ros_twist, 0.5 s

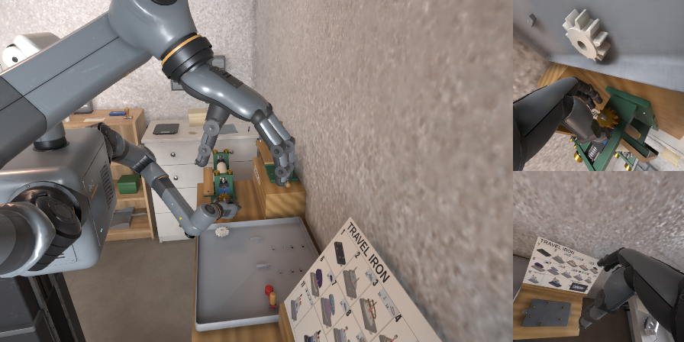R 413 -330 590, 0 0 -100, 91 -42 0, 96, tips 17 -13 122, 29 106 123, 6 107 125, -18 107 121. L 468 400 78, 5 100 -2, -88 6 47, 52, tips 17 -13 124, 27 -81 125, 6 -81 125, -13 -40 66. Base. Camera 342 -729 775, 20 88 -44, 98 -22 1

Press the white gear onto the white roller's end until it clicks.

right_twist: {linear: {x: 0.000, y: 0.000, z: -0.001}, angular: {x: 0.00, y: 0.00, z: 0.00}}
right_gripper: {position: 0.096}
right_thumb: {thumb_x: 0.000, thumb_y: 0.000, thumb_z: 0.000}
right_index: {index_x: 0.000, index_y: 0.000, index_z: 0.000}
right_middle: {middle_x: 0.000, middle_y: 0.000, middle_z: 0.000}
right_ring: {ring_x: 0.000, ring_y: 0.000, ring_z: 0.000}
left_twist: {linear: {x: -0.014, y: -0.074, z: 0.001}, angular: {x: -0.63, y: -0.39, z: 0.12}}
left_gripper: {position: 0.058}
left_thumb: {thumb_x: 0.000, thumb_y: 0.006, thumb_z: -0.001}
left_index: {index_x: -0.001, index_y: -0.005, index_z: 0.000}
left_middle: {middle_x: 0.000, middle_y: -0.006, middle_z: 0.000}
left_ring: {ring_x: 0.000, ring_y: 0.000, ring_z: 0.000}
cmd_vel: {linear: {x: 0.000, y: 0.000}, angular: {z: 0.000}}
